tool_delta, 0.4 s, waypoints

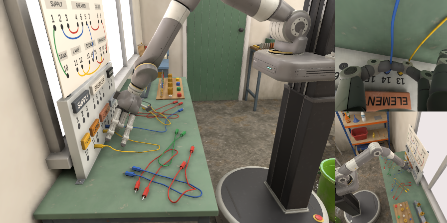R -239 437 814, -53 84 -13, 24 0 -97, 0, tips 0 -12 156, 30 115 165, 0 8 156, -30 112 166. Camera 479, -2 41 91, 100 4 0

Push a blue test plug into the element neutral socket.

R496501499500500501523t500487503i500507494m500515504r500512491
